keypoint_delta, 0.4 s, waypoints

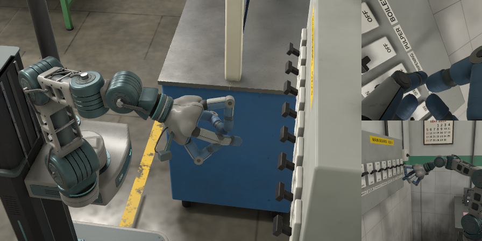R 77 812 847, 88 45 -13, -1 30 95, 2, tips 0 0 158, 21 0 124, 0 21 125, -21 0 124. Camera 2083, -3 66 75, 100 5 0

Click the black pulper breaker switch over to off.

R498454473509410461520427461t500499500i500500500m500500500r500500500
